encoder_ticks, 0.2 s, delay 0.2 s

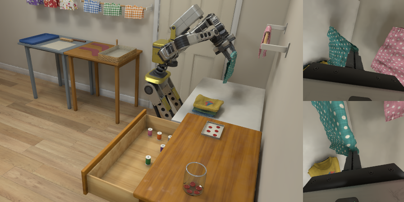R joints 132 41 -105 110 -92 71 -22, 501 -130 1103, 66 10 -74, 74 2 67, 2. L joints 139 31 -112 107 -89 67 -14, 498 85 1103, 67 -7 -74, 74 2 67, 2. Torso joints 322. Base. Camera 714 -1946 1644, -35 81 -46, 90 42 5
3555,2520,853,3301,996,2853,1793,2,3625,2397,776,3270,1036,2809,1892,2,322,0,0,2048

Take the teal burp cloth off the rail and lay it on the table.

3508,2510,825,3269,958,2818,1792,0,3575,2369,744,3223,1016,2759,1867,0,322,0,0,2048
